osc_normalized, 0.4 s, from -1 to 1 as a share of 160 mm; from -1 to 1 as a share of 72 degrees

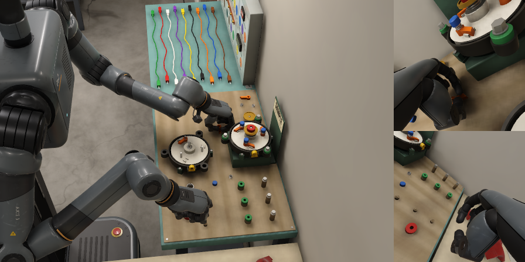R 429 -280 116, 0 0 -100, 100 1 0, 4, tips 18 32 108, 25 61 109, 6 44 75, -13 40 66. L 560 114 4, 1 0 -100, -98 -19 -1, 0, tips 17 -36 107, 25 -55 109, 6 -44 66, -13 -41 59. Base. Camera 367 -922 1148, 7 67 -74, 99 -10 1

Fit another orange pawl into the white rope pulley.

[0.000, 0.000, 0.000, 0.000, 0.000, 0.000, 0.92, 0.000, 0.000, 0.000, 0.000, 0.000, 0.000, 0.000, 0.000, 0.000, 0.000, 0.000, 0.000, -0.030, -0.034, 0.336, 0.000, 0.001, -0.163, 1.00, 0.000, 0.000, 0.000, 0.000, 0.000, 0.000, 0.000, -0.007, -0.009, -0.001, -0.005, -0.011, 0.000, 0.000, 0.000]
